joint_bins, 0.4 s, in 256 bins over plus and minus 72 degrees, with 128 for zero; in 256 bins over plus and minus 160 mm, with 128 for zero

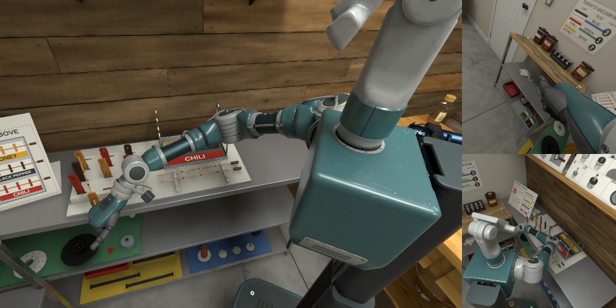R joints 61 17 -81 72 86 -37 -22, 571 140 72, -4 21 -98, 40 90 18, 0, tips 54 100 78, 23 47 56, 5 45 53, -12 42 47, -29 43 48. Torso joints 760. Base. Camera 146 370 760, 23 -71 -67, -93 -37 7

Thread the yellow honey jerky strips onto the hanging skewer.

129 128 127 125 133 129 123 0 128 128 128 128 128 128 128 128 128 128 128 128 128 128 128 127 128 128 128
